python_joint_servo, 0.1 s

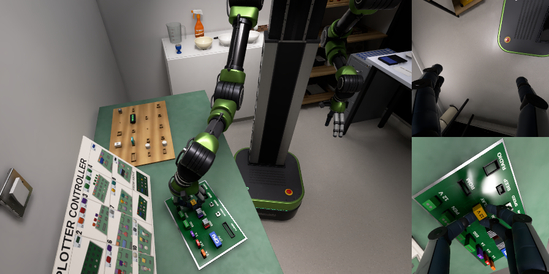R joints 10 34 65 -27 -87 -116, 665 -358 883, -5 17 -98, -23 96 17, 8, tips 0 -14 143, 12 17 147, -12 4 143. L joints 0 -52 138 0 -105 0, 164 221 832, 37 0 -93, -93 0 -37, 126, tips 0 75 145, 12 -74 147, -12 -74 147. Torso joints 644. Base. Camera 1067 -228 1594, -71 -13 -69, -14 99 -4
right.servo_j([0.182, 0.599, 1.138, -0.478, -1.515, -2.022])
right.gripper.move(0.008)
right.move_thumb(0.000, -0.014, 0.143)
right.move_index(0.012, 0.017, 0.147)
right.move_middle(-0.012, 0.004, 0.143)
left.servo_j([0.005, -0.909, 2.417, -0.002, -1.830, -0.007])
left.gripper.move(0.126)
left.move_thumb(0.000, 0.075, 0.145)
left.move_index(0.012, -0.074, 0.147)
left.move_middle(-0.012, -0.074, 0.147)
torso.move(0.644)
base.move(0.000, 0.000, 0.000)

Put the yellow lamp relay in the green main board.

right.servo_j([0.181, 0.599, 1.173, -0.477, -1.549, -2.036])
right.gripper.move(0.006)
right.move_thumb(0.000, -0.012, 0.142)
right.move_middle(-0.012, 0.004, 0.144)
left.servo_j([0.005, -0.910, 2.417, -0.002, -1.829, -0.007])
